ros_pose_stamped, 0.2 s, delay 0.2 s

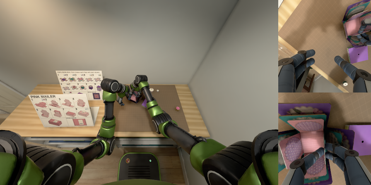R 647 21 79, -3 -11 -99, -39 -91 12, 0, tips 0 -8 146, 12 8 146, -12 7 146. L 496 101 213, 0 0 -100, 64 -77 0, 45, tips 0 32 146, 12 -30 146, -12 -30 147. Base. Head 0 52. Camera 109 0 807, 62 0 -79, 0 -100 0
right_pose: {position: {x: 0.6470, y: 0.0214, z: 0.0787}, orientation: {x: 0.978, y: -0.200, z: -0.006, w: 0.059}}
right_gripper: {position: 0.0000}
right_thumb: {thumb_x: 0.0000, thumb_y: -0.0077, thumb_z: 0.1458}
right_index: {index_x: 0.0115, index_y: 0.0077, index_z: 0.1461}
right_middle: {middle_x: -0.0115, middle_y: 0.0067, middle_z: 0.1461}
left_pose: {position: {x: 0.4957, y: 0.1011, z: 0.2130}, orientation: {x: 0.940, y: 0.342, z: 0.001, w: 0.002}}
left_gripper: {position: 0.0451}
left_thumb: {thumb_x: 0.0000, thumb_y: 0.0319, thumb_z: 0.1459}
left_index: {index_x: 0.0115, index_y: -0.0303, index_z: 0.1464}
left_middle: {middle_x: -0.0115, middle_y: -0.0304, middle_z: 0.1469}
base: {forward: 0.0000, left: 0.0000, turn_left: 0.000}
head: {pan: -0.002, tilt: 0.902}

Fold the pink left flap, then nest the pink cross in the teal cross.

right_pose: {position: {x: 0.6464, y: 0.0211, z: 0.0757}, orientation: {x: 0.978, y: -0.201, z: -0.007, w: 0.059}}
right_gripper: {position: 0.0087}
right_thumb: {thumb_x: 0.0000, thumb_y: -0.0143, thumb_z: 0.1454}
right_index: {index_x: 0.0115, index_y: 0.0134, index_z: 0.1462}
right_middle: {middle_x: -0.0115, middle_y: 0.0130, middle_z: 0.1461}
left_pose: {position: {x: 0.4960, y: 0.1015, z: 0.2128}, orientation: {x: 0.940, y: 0.342, z: 0.000, w: 0.002}}
left_gripper: {position: 0.0447}
left_thumb: {thumb_x: 0.0000, thumb_y: 0.0318, thumb_z: 0.1460}
left_index: {index_x: 0.0115, index_y: -0.0298, index_z: 0.1469}
left_middle: {middle_x: -0.0115, middle_y: -0.0306, middle_z: 0.1469}
base: {forward: 0.0002, left: 0.0000, turn_left: 0.000}
